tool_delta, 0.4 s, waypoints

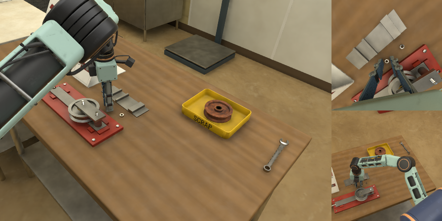R -166 597 755, 0 100 1, 36 1 -93, 25. Base. Camera 619, 4 63 77, 100 -6 0

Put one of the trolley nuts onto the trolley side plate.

R500500500500500500475
